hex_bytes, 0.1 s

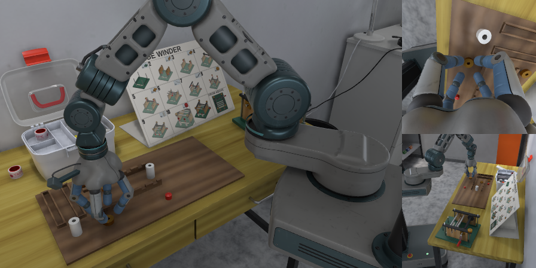R -226 566 591, 0 100 0, -7 0 100, 38, tips 0 -28 158, 29 0 157, 0 29 158, -28 0 158. Base. Camera 624, 0 52 85, 100 0 0

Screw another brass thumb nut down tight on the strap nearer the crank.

8067FC841800800800C41800800800800800800800800800800800800800800800
